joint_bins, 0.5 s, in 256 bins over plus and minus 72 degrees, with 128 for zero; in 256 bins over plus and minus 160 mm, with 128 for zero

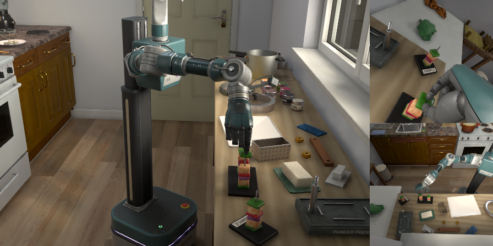R joints 111 40 -120 43 80 -70 69, 719 -474 997, 9 4 -99, 47 -88 1, 1, tips 16 35 123, 16 57 124, 6 44 74, -10 40 66, -21 39 59. Torso joints 587. Base. Camera 1142 -1424 1500, -51 77 -38, 83 56 1

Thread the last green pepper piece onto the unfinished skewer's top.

126 129 124 132 129 133 133 9 128 127 128 128 128 128 128 128 127 128 128 128 128 128 127 128 128 128 128
